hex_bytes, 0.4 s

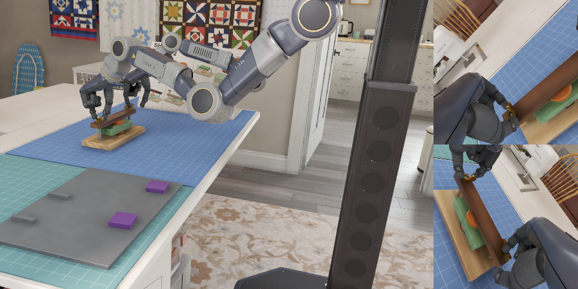R -254 330 1339, -3 100 0, -96 -3 -29, 15, tips 15 26 124, 15 69 126, 7 43 74, -10 40 66, -22 39 59. L -328 331 1165, 0 100 0, 90 0 -43, 6, tips 19 -34 123, 15 -67 126, 7 -44 65, -10 -41 58, -21 -41 53. Base. Camera 435, 2 32 95, 100 -6 0

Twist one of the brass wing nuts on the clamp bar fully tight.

800800800800800800BF78008008008007EE7FD8008008008008008008008008007F87E180580780A9D0EEA7FE82180E7FE7D58057F480D83D8058128307FA80C82F800800800
